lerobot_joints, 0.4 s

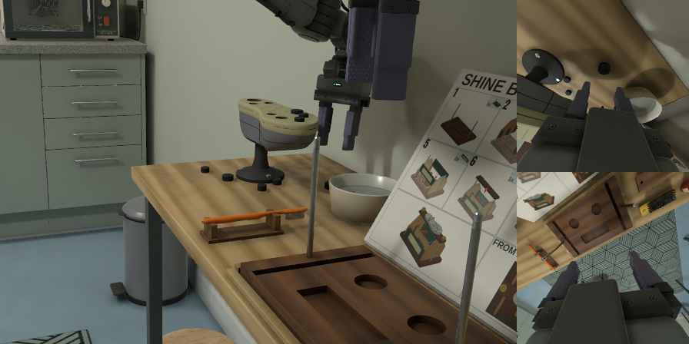R joints -20 6 -15 123 3 -101 13, 299 -179 291, 0 0 -100, 0 -100 0, 94. L joints 8 3 26 61 -13 -78 34, 391 378 95, -10 -12 -99, 75 -66 0, 46. Torso joints 744. Base. Camera 137 -757 367, 9 96 -28, 100 -8 4
{"right_j1.pos": -20.2, "right_j2.pos": 6.2, "right_j3.pos": -14.8, "right_j4.pos": 122.5, "right_j5.pos": 2.8, "right_j6.pos": -101.4, "right_j7.pos": 13.2, "right_grip.pos": 100, "left_j1.pos": 7.7, "left_j2.pos": 2.7, "left_j3.pos": 26.4, "left_j4.pos": 61.4, "left_j5.pos": -12.8, "left_j6.pos": -77.7, "left_j7.pos": 34.3, "left_grip.pos": 49, "t1.pos": 743.8, "forward.pos": 0.0, "left.pos": 0.0, "turn_left.pos": 0.0}

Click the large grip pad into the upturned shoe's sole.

{"right_j1.pos": -20.2, "right_j2.pos": 6.2, "right_j3.pos": -14.7, "right_j4.pos": 122.5, "right_j5.pos": 2.8, "right_j6.pos": -101.4, "right_j7.pos": 13.2, "right_grip.pos": 100, "left_j1.pos": 11.9, "left_j2.pos": 3.7, "left_j3.pos": 27.9, "left_j4.pos": 49.0, "left_j5.pos": -7.7, "left_j6.pos": -69.7, "left_j7.pos": 37.6, "left_grip.pos": 49, "t1.pos": 743.9, "forward.pos": 0.1, "left.pos": 0.1, "turn_left.pos": 0.0}
